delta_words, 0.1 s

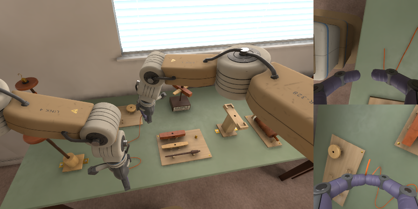R -60 504 416, -17 94 30, 47 34 -81, 0, tips 0 -6 130, 0 5 131. L -115 559 176, 1 100 0, -39 0 92, 16, tips 0 17 130, 0 -16 130. Base. Head -12 46. Camera 657, 0 72 69, 100 0 0

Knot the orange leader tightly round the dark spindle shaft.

R right 0t500513490i500480486 L left 1 down 6 away 5 tipaway 0 close 1t500501500i500501500 B500500500
